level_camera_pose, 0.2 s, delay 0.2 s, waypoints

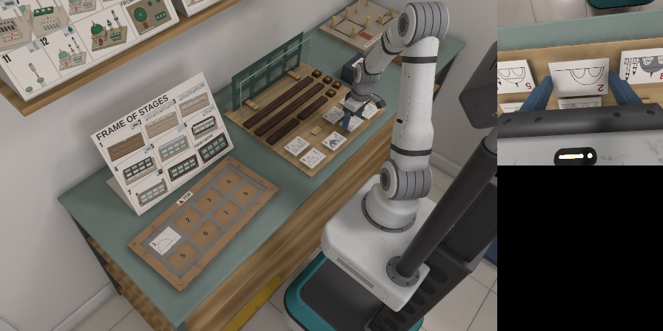R 409 1079 1084, 0 100 1, -69 1 -72, 81. Base. Camera 1129, 2 78 62, 100 -2 0
R602770521500600501431501428081 B500500500

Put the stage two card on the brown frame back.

R580762506500600501431501428076
